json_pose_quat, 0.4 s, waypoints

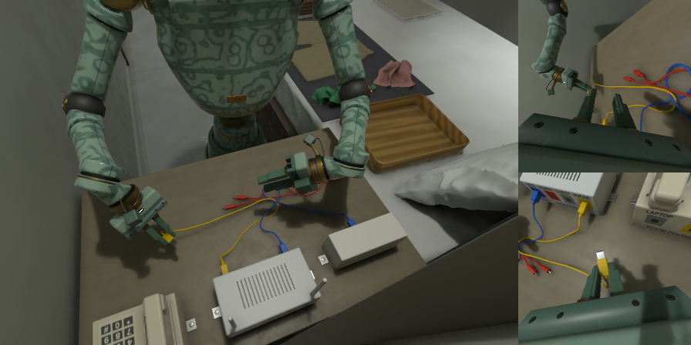R 519 -224 80, 33 41 -85, 69 -72 -8, 15. L 443 36 137, -12 -90 -42, 6 41 -91, 31. Base. Camera 799 -56 702, -57 12 -82, 17 98 2
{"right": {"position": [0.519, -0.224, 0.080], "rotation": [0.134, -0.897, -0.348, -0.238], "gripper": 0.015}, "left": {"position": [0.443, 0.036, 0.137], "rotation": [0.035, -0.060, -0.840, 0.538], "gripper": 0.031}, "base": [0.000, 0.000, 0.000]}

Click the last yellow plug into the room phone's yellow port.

{"right": {"position": [0.589, -0.311, 0.059], "rotation": [0.040, -0.971, -0.145, -0.184], "gripper": 0.000}}
